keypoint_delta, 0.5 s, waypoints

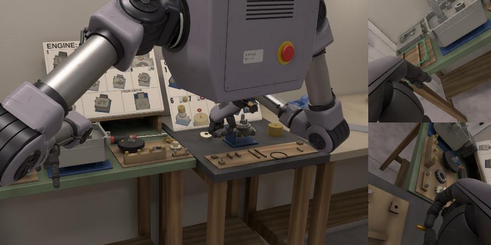R 138 536 1418, 4 97 24, -100 5 -4, 0, tips 15 38 108, 21 53 110, 5 45 63, -12 43 55, -28 40 51. L -328 479 982, 0 100 0, 55 0 -83, 96, tips 15 12 123, 26 -105 124, 5 -106 125, -16 -106 122, -40 -102 103. Base. Camera 597, 1 32 95, 100 -2 0

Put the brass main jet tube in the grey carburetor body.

R506469489539441596540440608t501506497i499493496m500500500r500499501l500500500 L500500500499500499499500499 B500500500
